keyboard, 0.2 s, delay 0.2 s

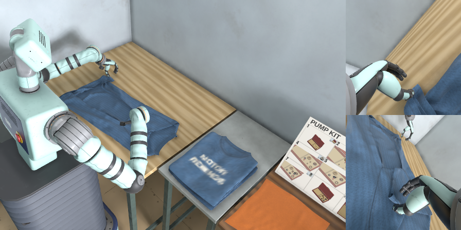R -110 1120 1063, 0 100 0, 2 0 100, 31, tips 13 18 104, 18 61 105, 4 62 105. L -307 1117 1495, 1 100 2, -72 2 -69, 34, tips 13 -17 104, 18 -63 105, 4 -64 105. Base. Camera 1174, 3 69 72, 100 -5 0

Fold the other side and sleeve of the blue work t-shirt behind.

R> f11 middle 0 1 0 L> f11 w1 j1 z2 thumb 0 4 0 index 0 -2 0
